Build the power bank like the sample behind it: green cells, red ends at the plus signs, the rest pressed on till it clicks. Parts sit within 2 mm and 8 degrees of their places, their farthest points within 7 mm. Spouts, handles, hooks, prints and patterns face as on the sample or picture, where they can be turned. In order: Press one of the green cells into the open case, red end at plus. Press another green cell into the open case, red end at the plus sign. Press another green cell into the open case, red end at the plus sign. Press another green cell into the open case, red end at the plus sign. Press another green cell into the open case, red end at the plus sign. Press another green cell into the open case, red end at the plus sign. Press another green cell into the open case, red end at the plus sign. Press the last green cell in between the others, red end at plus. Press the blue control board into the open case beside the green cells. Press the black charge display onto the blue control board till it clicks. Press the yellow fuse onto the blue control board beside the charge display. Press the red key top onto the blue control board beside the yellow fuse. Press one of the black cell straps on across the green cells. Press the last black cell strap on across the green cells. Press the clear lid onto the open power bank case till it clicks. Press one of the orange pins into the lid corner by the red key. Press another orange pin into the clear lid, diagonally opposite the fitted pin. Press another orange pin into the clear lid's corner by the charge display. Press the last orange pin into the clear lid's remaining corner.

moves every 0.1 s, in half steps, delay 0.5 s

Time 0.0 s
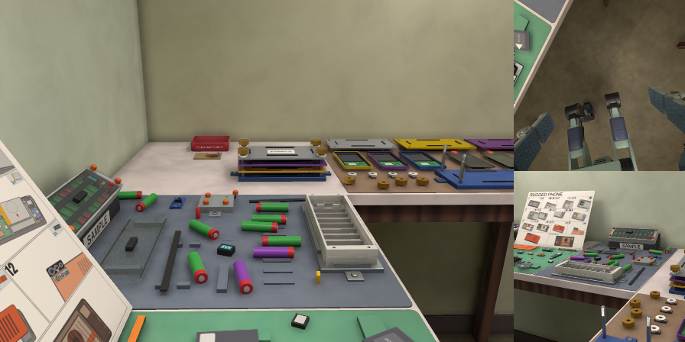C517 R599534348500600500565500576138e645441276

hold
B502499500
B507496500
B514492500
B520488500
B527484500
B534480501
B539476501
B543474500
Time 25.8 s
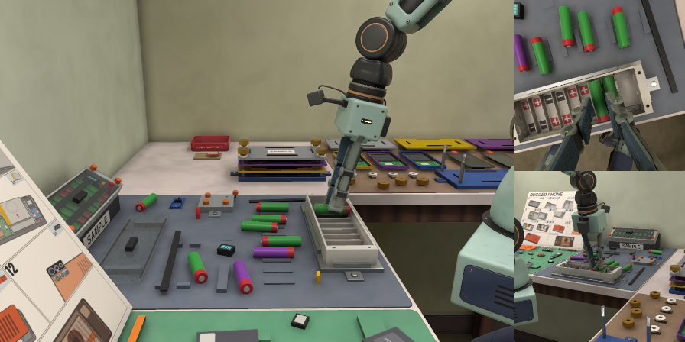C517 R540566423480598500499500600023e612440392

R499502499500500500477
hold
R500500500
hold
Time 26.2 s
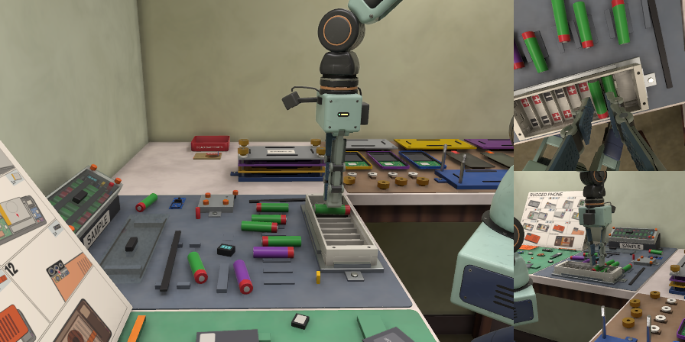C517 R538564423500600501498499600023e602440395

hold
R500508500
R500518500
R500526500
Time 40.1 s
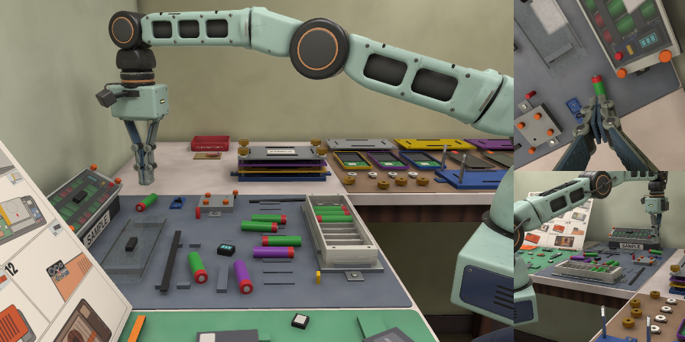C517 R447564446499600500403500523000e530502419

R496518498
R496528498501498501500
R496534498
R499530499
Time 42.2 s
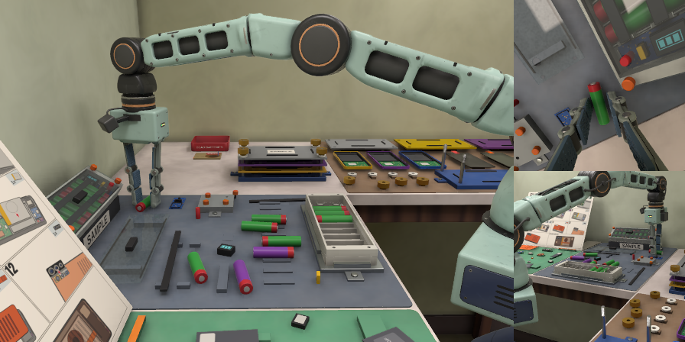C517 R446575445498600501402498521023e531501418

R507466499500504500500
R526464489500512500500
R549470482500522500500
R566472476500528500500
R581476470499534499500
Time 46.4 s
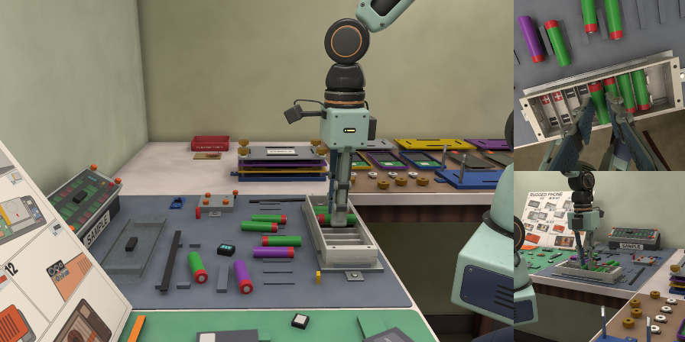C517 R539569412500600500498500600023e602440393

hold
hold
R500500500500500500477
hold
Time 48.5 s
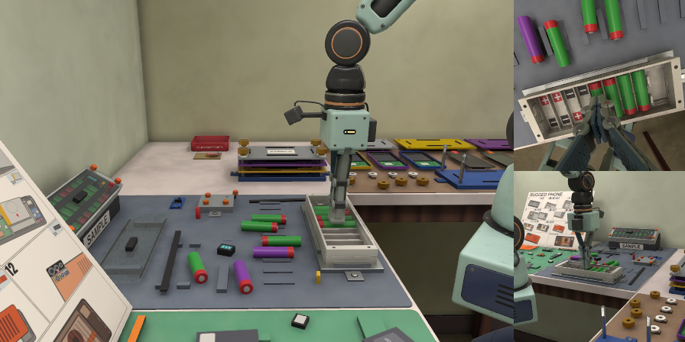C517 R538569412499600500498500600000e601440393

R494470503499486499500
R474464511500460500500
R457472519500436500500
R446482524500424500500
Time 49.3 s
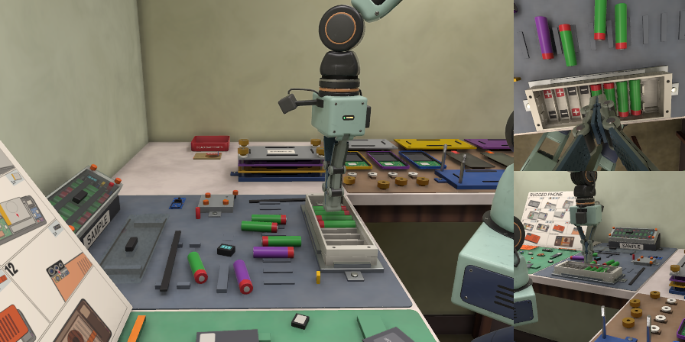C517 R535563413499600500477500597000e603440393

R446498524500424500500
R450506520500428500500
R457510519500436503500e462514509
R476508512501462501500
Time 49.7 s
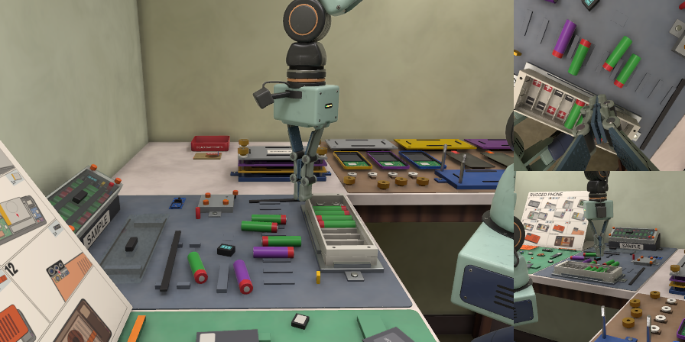C517 R522561418500600500426500567000e593442395

R491502503501488501500
hold
hold
R500500500500500500540
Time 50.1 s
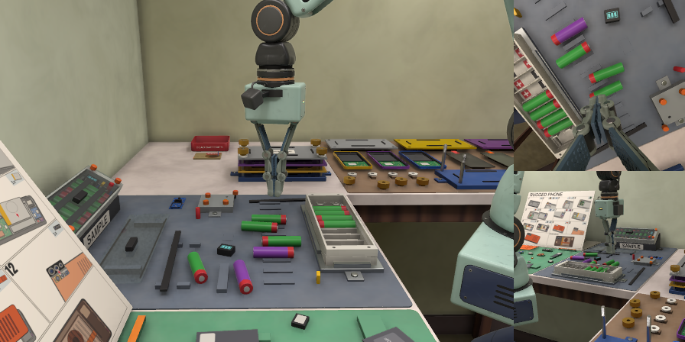C517 R511561423501600500402501518000e583445399

R500500500500500500540
R500502500500500500540
R501502499500500500540
R500500500500500500540
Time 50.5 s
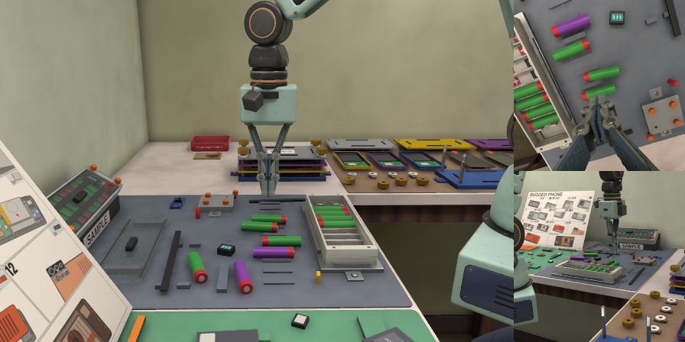C517 R509562424500600500400500507000e580446399

R500498500500500500540
R500500500500500500529
hold
hold
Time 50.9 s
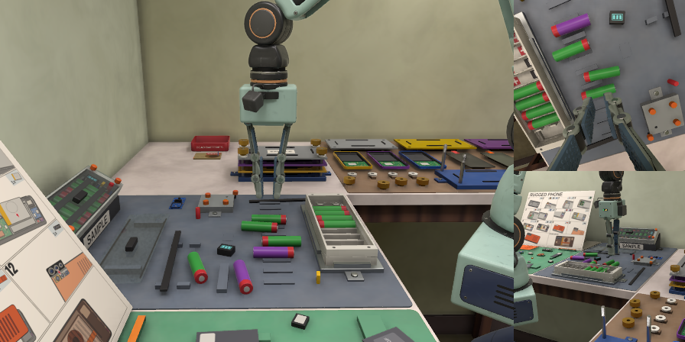C517 R509562424500600500400500507025e580446399

hold
R500504500
R503520500500496500500
R503536500500494500500
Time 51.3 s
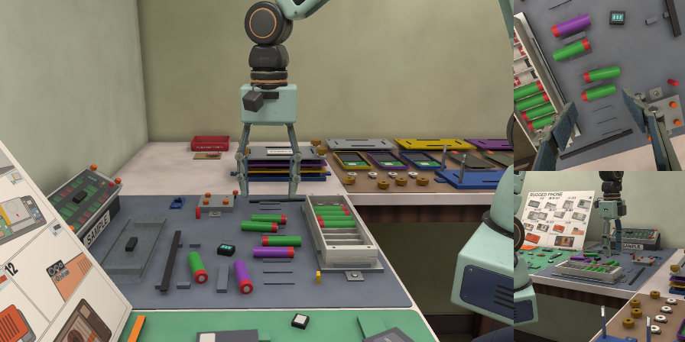C517 R509562424500600500400500507075e580446399

R503542500500496500500
R500540500
R500528500
R500520500
R500510500
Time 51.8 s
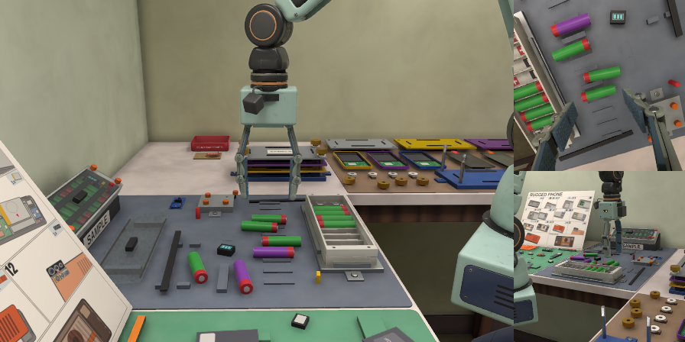C517 R509564424500600501400500506075e579446399

hold
hold
R500500500500500500484
R500500500
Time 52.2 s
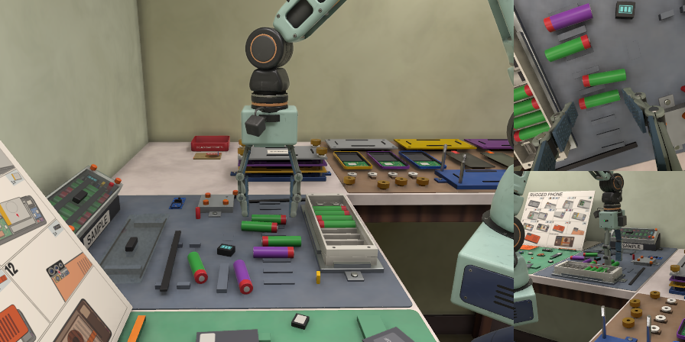C517 R509572424500600500400500504075e575448401

hold
hold
R500496500
R500472500
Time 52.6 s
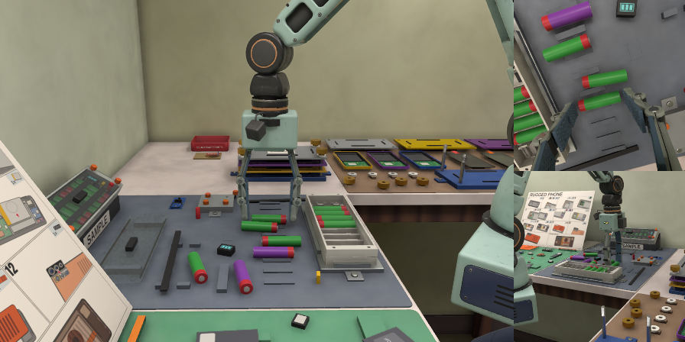C517 R509573424500600500400500504075e574448401

R507448496500498500492
R536444477
R566452459500496500500
R583466449500496500500
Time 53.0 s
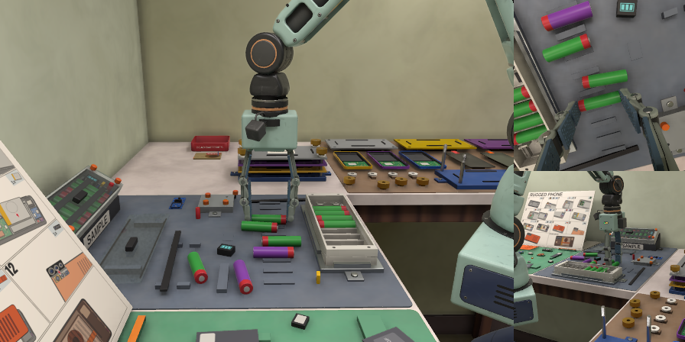C517 R509573424500600500400500504065e574449401

R589482446499496499500
R583496449499496499500
R575504454499496499500
R552514467
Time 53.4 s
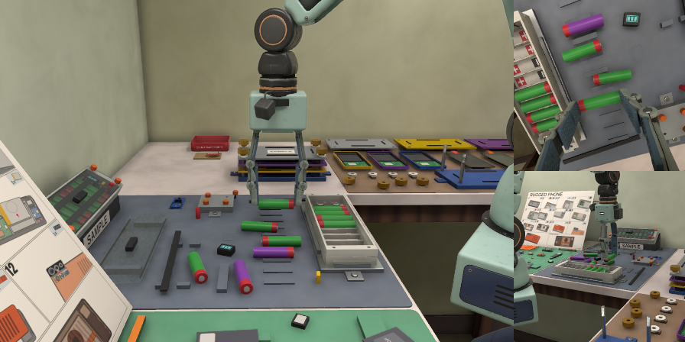C517 R515563421499600501400499503065e582445399

R527522482500498497500
R510518493
R501506499499500499500
R500500500
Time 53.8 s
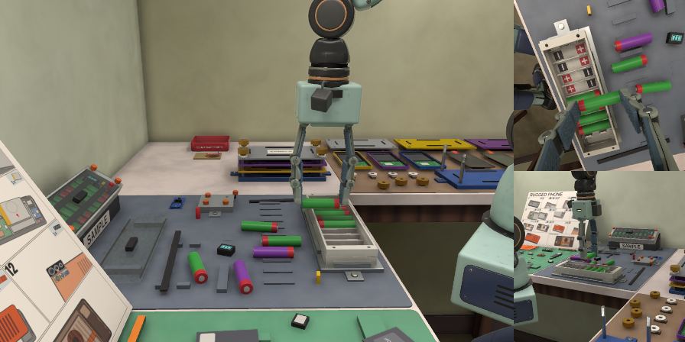C517 R533560410498600501400498499065e603440393

hold
hold
R500506500
R500514500
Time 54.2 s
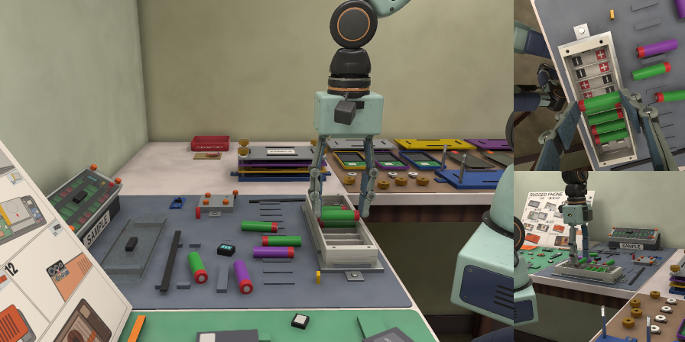C517 R539563406499600501400500498065e608440391

R500518500
R500516500
hold
R500502500
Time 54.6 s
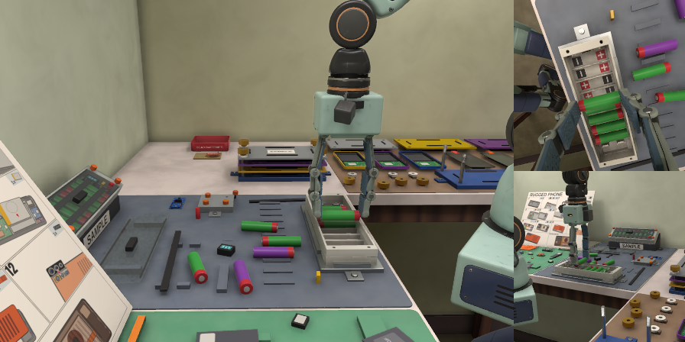C517 R539563406500600500400500498065e607440392

hold
hold
R500500500500500500510
R500500500500500500506
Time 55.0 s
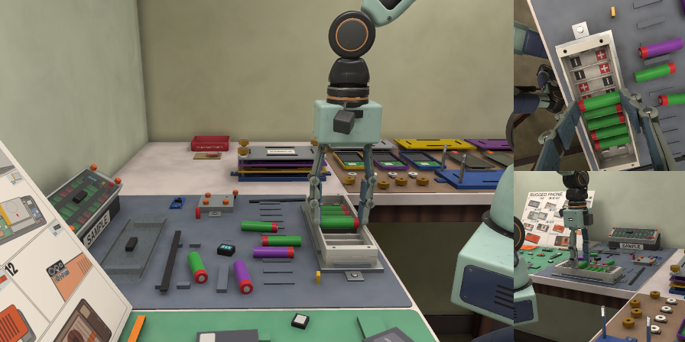C517 R539567406500600500400500498065e605440392

hold
hold
R500496500
R500486500
R500484500
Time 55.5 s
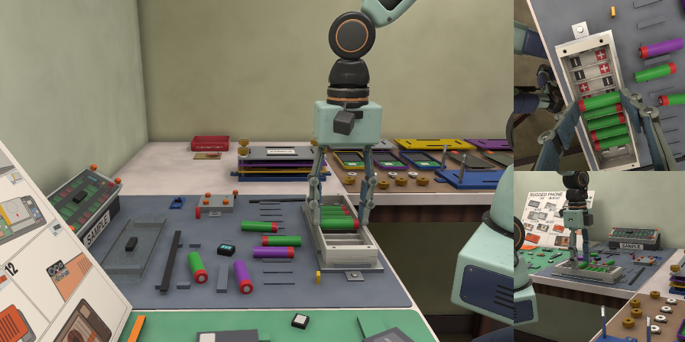C517 R539567406500600500400500498070e604440392

hold
hold
hold
R500500500500500500460
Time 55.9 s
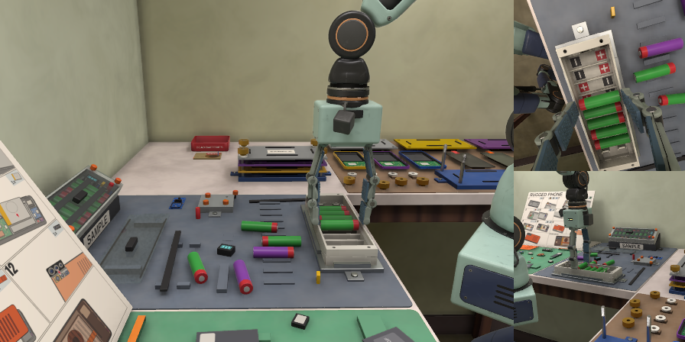C517 R539566406500600500400500498071e605440392

R500500500500500500460
R500500500500500500460
R500500500500500500460
R500500500500500500460
R500500500500500500467
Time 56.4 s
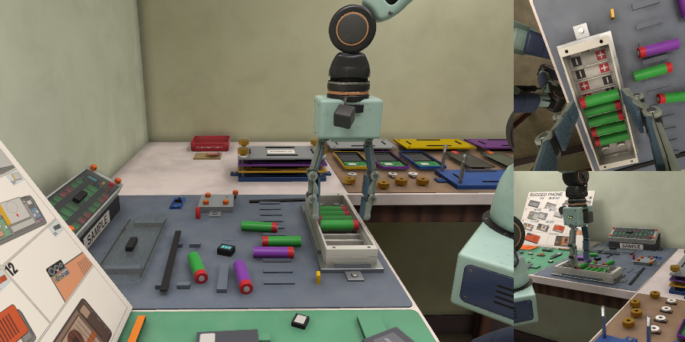C517 R539565406500600500400500498071e606440392

hold
hold
R500506500
R500516500
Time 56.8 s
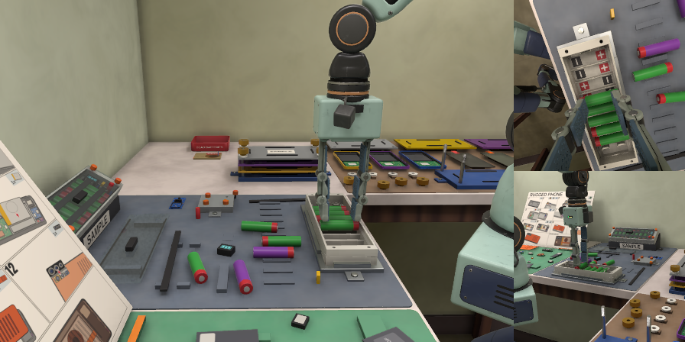C517 R539565406500600500400500498033e606440392

R500522500
R500524500
R501526499
R501528499
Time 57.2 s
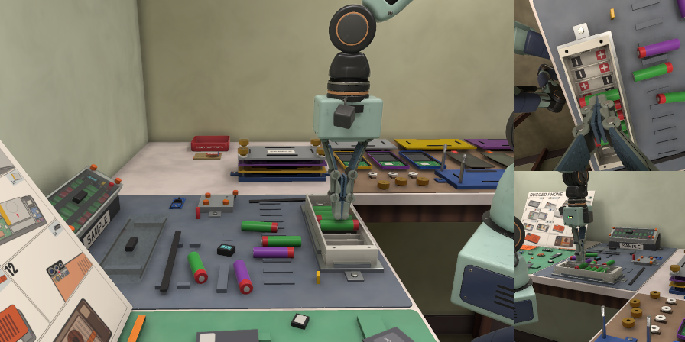C517 R539565406500600500400500498000e606440392

hold
R501514499
R501510499
hold
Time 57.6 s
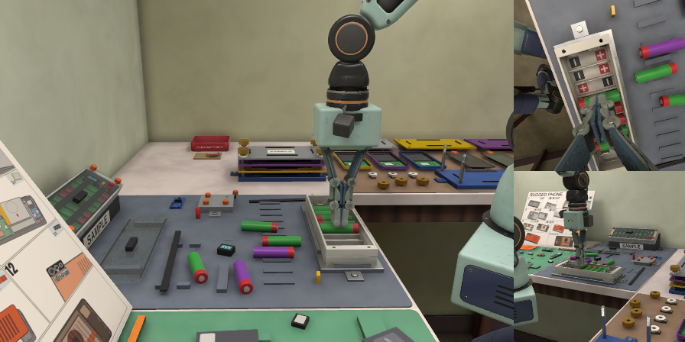C517 R538568406500600500400500498000e603440392

hold
R500490500500504500500
R496470501500512500500
R476466506500536500500
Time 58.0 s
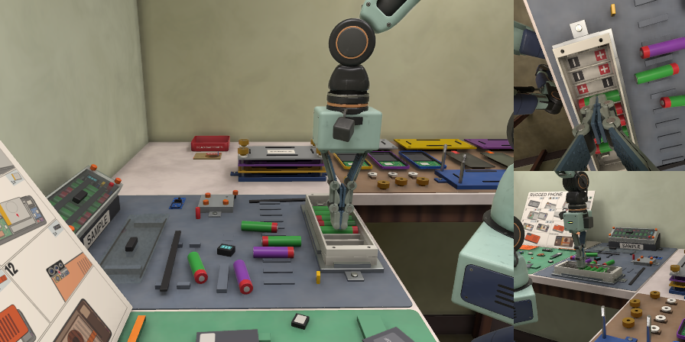C517 R538569406499600500400499498000e602440392

R457476513500562500500
R446486515499574499500
R446488515500574500500
R446492515500576500500
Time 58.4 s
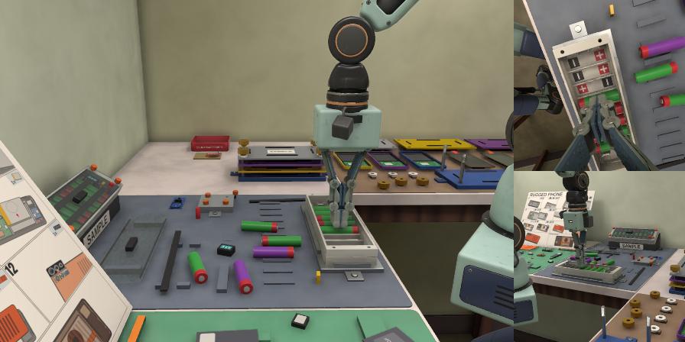C517 R538567406499600500400499501000e603440392

R446496515500576500500
R444498517500574500500e452510501
R444498517501574501500
R446500515501574501500
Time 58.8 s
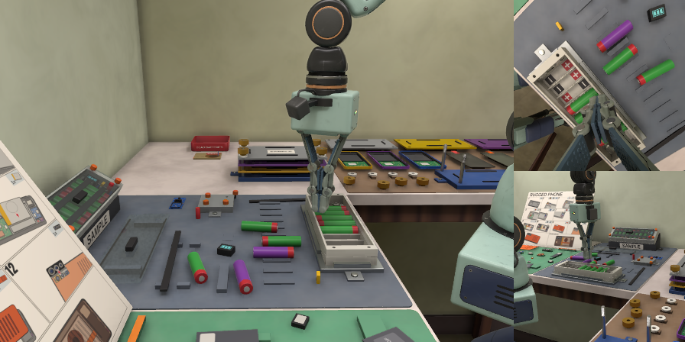C517 R531563408500600500408500539000e600441393

R449504516500574500500
R450510514500572500500
R459514512501562501500
R477510508501536501500
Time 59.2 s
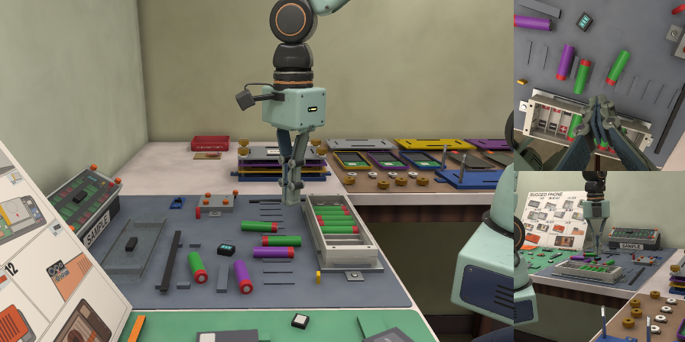C517 R517561413500600500450500587000e589443395

R493504501500512503500
hold
hold
R496508501500500500530
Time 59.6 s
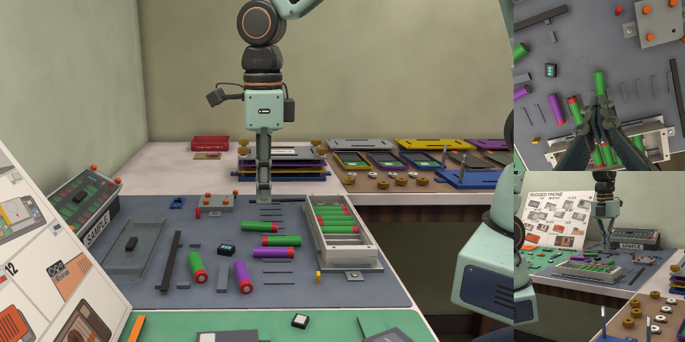C517 R505563416501600500503500600000e578446395

R496518501
R496528501
R496532501
R496532501
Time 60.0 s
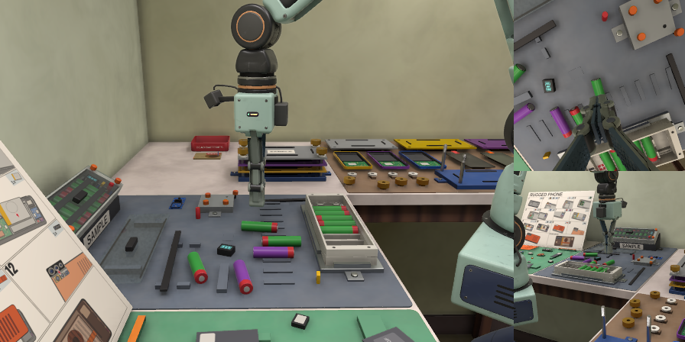C517 R504563416499600500513500599000e576447395

R500530500
R500524500
R501516499
R500508500
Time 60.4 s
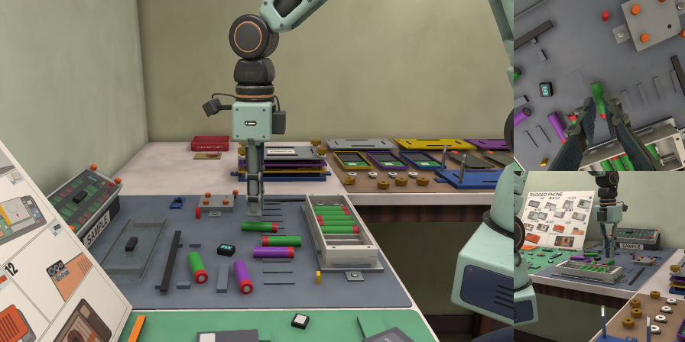C517 R503568417500600500513500599022e573448395

R500502500
hold
hold
R500500500500500500480
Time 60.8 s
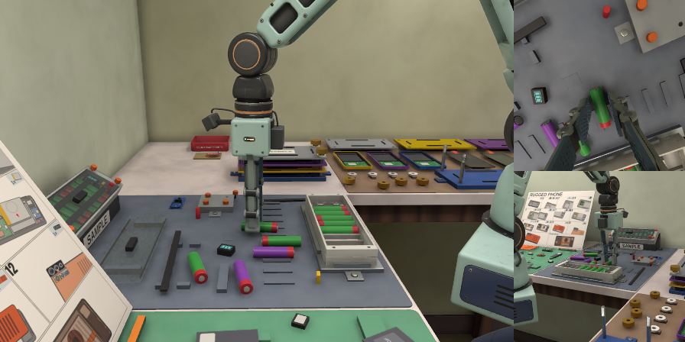C517 R502574417500600500513500599030e569450396

hold
hold
hold
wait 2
R500490500
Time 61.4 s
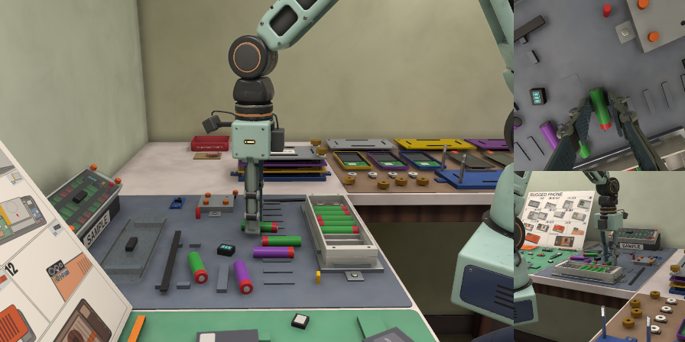C517 R502575417500600500513500599028e569451396

R500472500
R513456493500496500500
R537448481500494500500
R560452471500492500500
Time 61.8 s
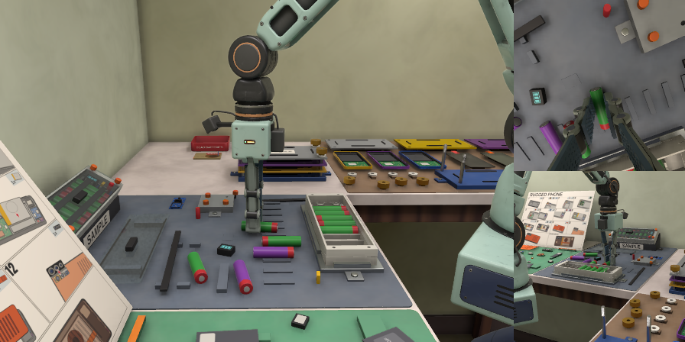C517 R502575417500600500513500599017e569451396

R577462463501490499500
R586474460500490497500
R587482459499490499500
R582494461499490499500
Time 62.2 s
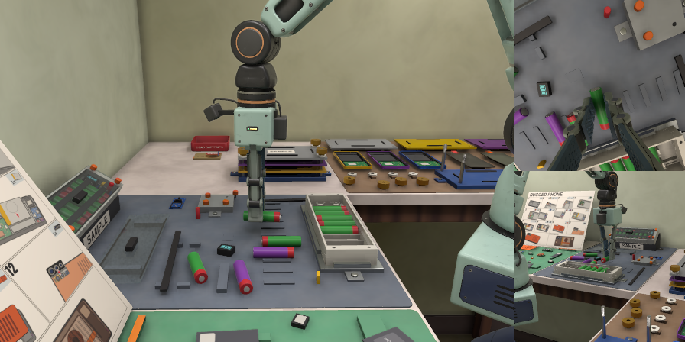C517 R505568416499600500512500599017e573449396

R575506465500492497500
R553518475500494497500
R526526487499496499500
R509522495
